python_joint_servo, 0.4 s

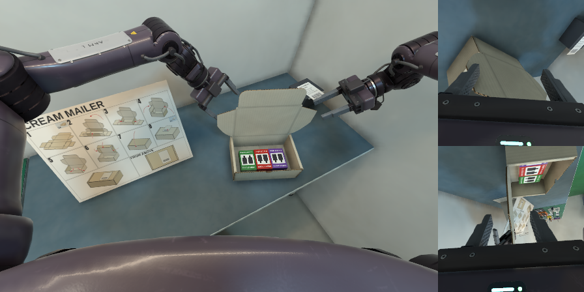R joints 108 51 -134 57 -60 80 13, 550 -340 1005, -5 82 -57, -100 -5 2, 60. L joints 95 26 -98 78 -52 26 12, 582 -28 992, 3 -61 -79, 64 -60 48, 99. Torso joints 720. Base. Head 0 56. Camera 128 -3 1418, 55 0 -83, 0 -100 0
right.servo_j([1.889, 0.890, -2.331, 0.995, -1.050, 1.398, 0.228])
right.gripper.move(0.060)
left.servo_j([1.666, 0.456, -1.713, 1.364, -0.904, 0.446, 0.208])
left.gripper.move(0.099)
torso.move(0.720)
base.move(0.000, 0.000, 0.000)
head.move(-0.001, 0.979)

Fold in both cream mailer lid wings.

right.servo_j([1.699, 0.999, -1.897, 1.271, -1.030, 1.055, 0.452])
right.gripper.move(0.044)
left.servo_j([1.658, 0.462, -1.714, 1.371, -0.898, 0.439, 0.207])
left.gripper.move(0.060)
